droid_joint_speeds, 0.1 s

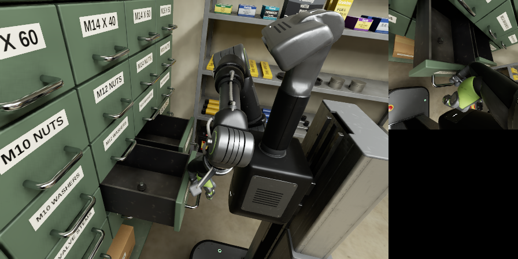R joints 152 6 88 114 -38 -100 138, 204 78 98, -26 -1 -96, 69 -70 -18, 34, tips 16 24 113, 25 73 114, 7 76 114, -12 46 63, -26 44 58. Torso joints 623. Camera 195 445 524, 11 -82 -56, -98 -19 9

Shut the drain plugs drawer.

[0.08, -0.03, -0.21, 0.07, -0.47, 0.17, -0.18, 0.59, 0.000, 0.000, 0.000, 0.000, 0.000, 0.000, 0.000, 0.000, 0.000, 0.000, 0.000, 0.000, 0.000, 0.000, 0.000, 0.000]
